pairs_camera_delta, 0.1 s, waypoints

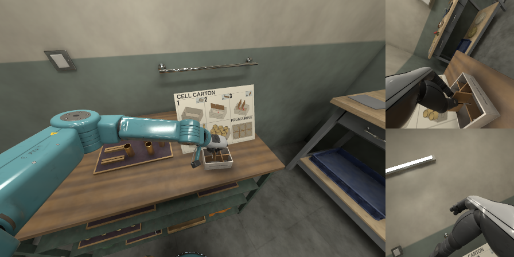R 47 -216 168, -84 -12 52, 37 -83 41, 96, tips 15 -12 123, 21 106 124, 4 106 125. L 97 97 562, 2 48 88, -97 22 -10, 0, tips 15 -37 124, 17 -51 125, 6 -44 67. Base. Camera 544, 0 -74 -67

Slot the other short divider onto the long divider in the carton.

R: position x=+0 y=+1 z=+0 rotation rx=+0.1 ry=+0.0 rz=+0.0 | L: position x=+0 y=+12 z=+5 rotation rx=+2.7 ry=+0.0 rz=+0.0 grip=+1 thumb thumb_x=+1 thumb_y=-7 thumb_z=-2 index index_x=+1 index_y=+5 index_z=-2 middle middle_x=+0 middle_y=+0 middle_z=+0 | base forward=+0 left=+0 turn_left=+0.0
